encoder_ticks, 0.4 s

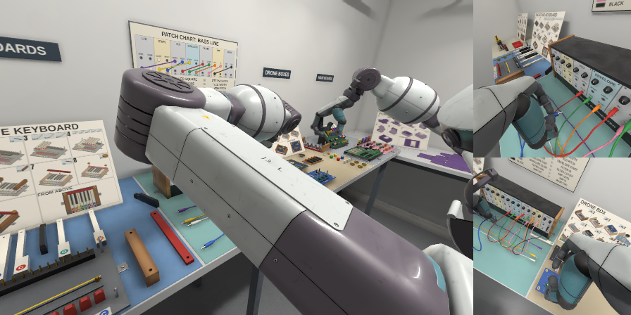R joints 149 79 -85 112 99 -88 36, 625 -399 236, -22 16 -96, 98 7 -21, 8, tips 24 38 133, 26 78 135, 9 54 92. L joints 146 17 -100 102 81 -104 163, 750 -50 119, 28 -21 -94, -26 -96 14, 0, tips 24 -46 133, 27 -68 136, 9 -56 80. Torso joints 279. Base. Camera 226 441 450, 70 -62 -36, -64 -76 7
3748,2943,1076,3319,3172,1049,2452,8,24,38,133,26,78,135,9,54,92,3704,2243,911,3207,2968,864,3900,0,24,-46,133,27,-68,136,9,-56,80,279,0,0,2048

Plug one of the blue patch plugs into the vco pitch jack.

3747,2943,1076,3319,3172,1049,2452,8,24,38,133,26,78,135,9,54,92,3685,2219,863,3064,2981,871,3937,0,25,-56,128,29,-58,130,9,-56,79,280,0,0,2048
